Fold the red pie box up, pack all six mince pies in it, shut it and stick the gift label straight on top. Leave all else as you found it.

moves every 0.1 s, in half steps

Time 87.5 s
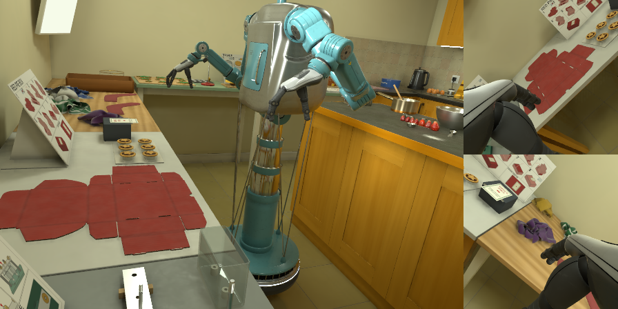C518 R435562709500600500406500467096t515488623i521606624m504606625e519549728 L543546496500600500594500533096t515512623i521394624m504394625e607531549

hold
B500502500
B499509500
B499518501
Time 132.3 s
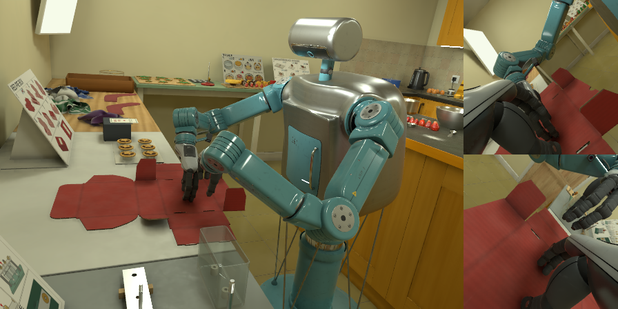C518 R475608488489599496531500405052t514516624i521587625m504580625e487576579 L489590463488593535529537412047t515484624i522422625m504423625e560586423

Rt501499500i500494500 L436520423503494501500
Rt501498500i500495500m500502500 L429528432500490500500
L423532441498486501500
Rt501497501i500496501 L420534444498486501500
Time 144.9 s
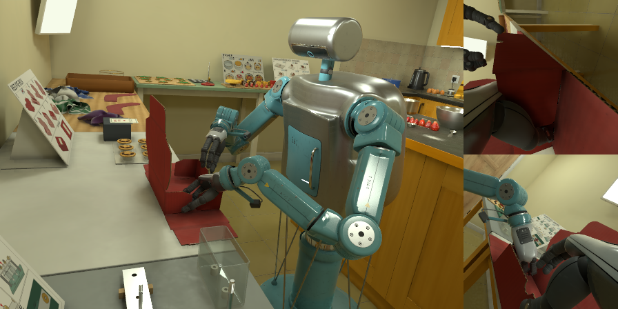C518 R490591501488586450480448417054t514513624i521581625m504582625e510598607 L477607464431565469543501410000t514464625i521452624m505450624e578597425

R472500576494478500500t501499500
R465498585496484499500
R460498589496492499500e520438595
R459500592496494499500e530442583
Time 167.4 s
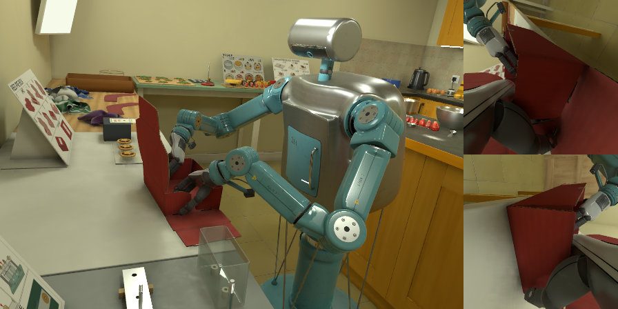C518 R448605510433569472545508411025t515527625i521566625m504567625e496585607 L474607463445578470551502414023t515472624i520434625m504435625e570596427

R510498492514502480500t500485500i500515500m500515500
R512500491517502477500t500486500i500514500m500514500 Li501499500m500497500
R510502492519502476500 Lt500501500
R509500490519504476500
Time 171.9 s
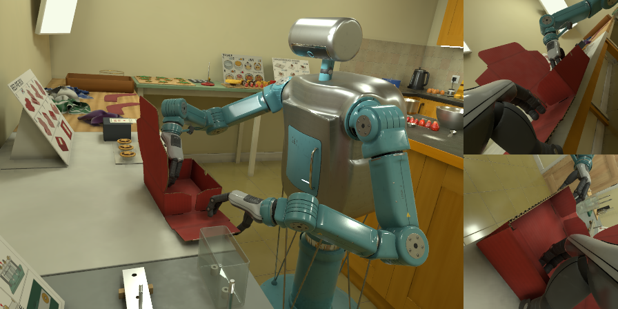C518 R455606508466594496545512412056t515512624i521582625m504583625e487577590 L502606450449582527571558460055t516488624i521419625m504419625e609605433

L479416508503522501500e437480457
L466424519501528504500
L449434523496530508500
Ri504511500 L434444522495530510500
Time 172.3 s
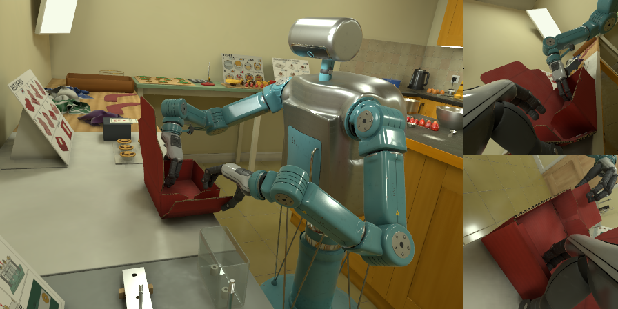C518 R455606507466594496545512411057t515512624i520585625m504583625e487577590 L496590453453580536561559447055t515488625i521419625m504419625e593600425

Ri505511500 L425456521496528512500
Ri505510500 L422466524495526515500t499497499
L422472531495526515500
Ri505509500 L429480539495522515500
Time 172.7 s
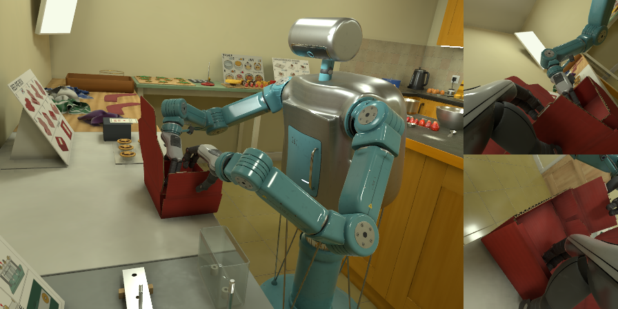C518 R455606507466594496545512411058t515511624i520585625m504583625e487577590 L480581459453577542543562434054t515488625i521419625m504419625e571595425

Ri505508500 L442490545497512514500
L457500545500504511500
Ri505507501 L470514541501500508500t500498500
L478520533
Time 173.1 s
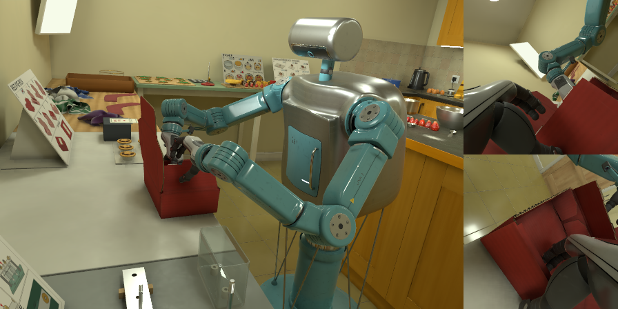C518 R455606507466594496545512411057t515511624i521584625m504583625e487577590 L471580467449574544534564431057t514490624i521419625m504419625e562594430

Ri505507501 L488516519t501494500
Lt502495500
hold
Ri505506500 Lt503498500
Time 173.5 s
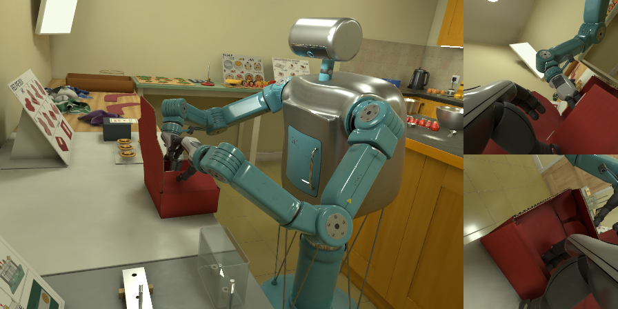C518 R455606507466594495545512411057t515511624i521584626m504583625e487577590 L470581470449574544533564431052t513486624i521419625m504419625e562595431

Lt502498500i500502500m500502500
L506508500t502496500
L517510500499502498500t502491499i500506499m500503499
Ri505505500 L523510500497502499500t503483498i500512499m500507499
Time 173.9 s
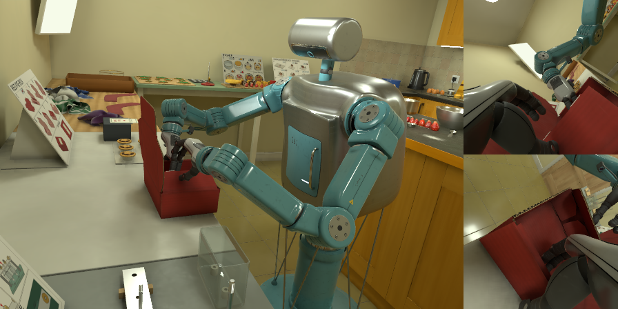C518 R455606507466594495545512411057t515511624i521584626m504583625e487577590 L472582470449574544533563430042t514479623i521423625m504421625e563595431

L523510500t503481496i500514498m500508498
L523510498497502499500t503479495i500515497m500510498
L523510498t500509502i500498501m500500501
Ri505504500 L523508498498502501500t500516504m500499502
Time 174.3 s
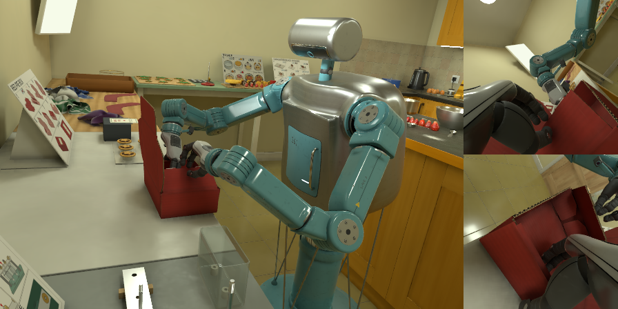C518 R455606507466594495545512411057t515511624i521584625m504583625e487577590 L478583470450575543532562429019t515465621i521433624m504429624e568597430

Ri505504501 L521510499497502499500t499520505i500494502m500500501
L512510498497502497500t500514503
L504510499495502498500t501505502m500502500
Ri505503501 L499510498492500496500t502499500
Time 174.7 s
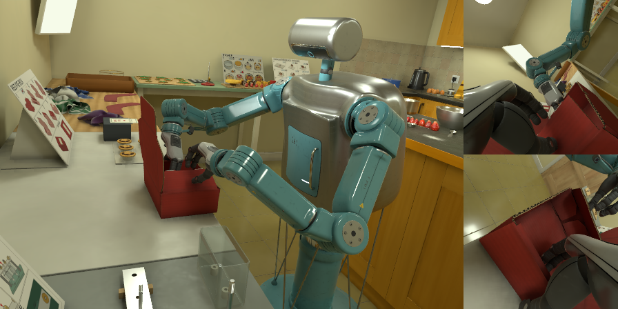C518 R455606507466594495544512411057t515511624i521583625m504583625e487577590 L481584470451576541532560427032t513476624i521430625m504430625e570597428

L499510496492500496500t502489498i500505499m500502500
L499510496492500496500t503478494i500513497m500507498
L497510499492500496500t504474491i499517495m500509497
L496508499493498498500t505471487i499519493m501511496
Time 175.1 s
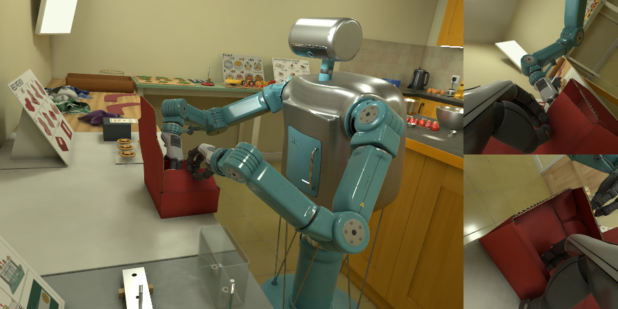C518 R455606507466594495544512411057t515511624i521583625m504583625e487577590 L481586469452580536534555423000t516454618i521443622m504437623e570596427

L497506497493498498500t504477488i499517494m501510497
L499506496493500498500t503482491i500515494m500508498
L499508498492500496500i500516494m500505499
R500532506 Lt499519508i501495503m499495504
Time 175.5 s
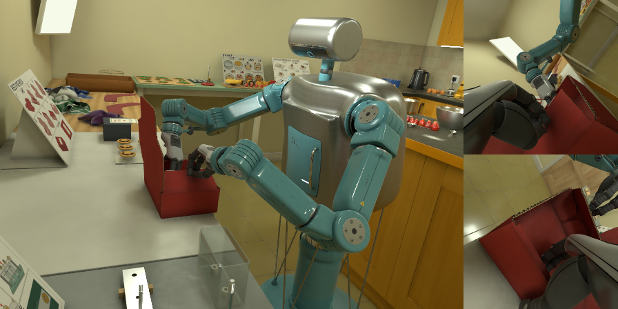C518 R455606507466594495544512411057t515511624i521583625m504583625e487577590 L481587468453583532535550421000t516448617i522444623m504444621e570595426

Ri505503500 Li499495503
Li499495502
Lm500498501
Ri505502501 L496504499t501507502
Lt501508502
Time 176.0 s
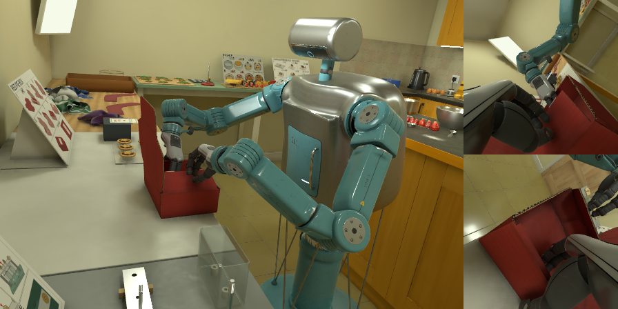C518 R455606507466594495544512411057t515511624i521583625m504583625e487577590 L481586468453583532535550421010t515463623i521439625m504439625e569595426

L495506498496500499500t501511501i500498500m500498500
L490506495488500496500t501512501
Ri504502501 L487506494483498493500t501514501i500496500m500495500
L487506494480498492500t501513501
